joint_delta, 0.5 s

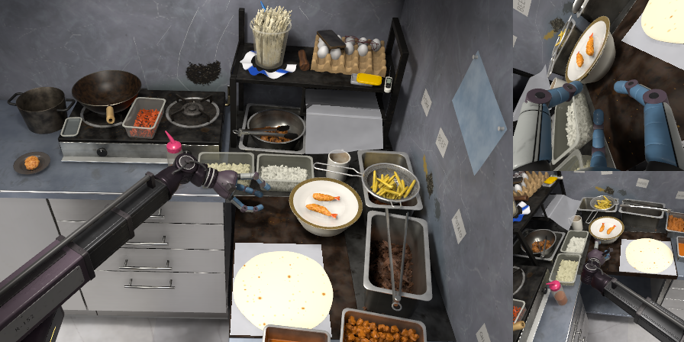R joints -57 122 124 -64 -62 -111, 654 566 88, 92 -4 -38, -38 -12 -92, 54, tips 0 -35 146, 30 18 147, -30 17 146. Torso joints 602. Camera 620 -481 1104, 1 75 -66, 100 1 3

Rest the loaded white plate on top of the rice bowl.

done
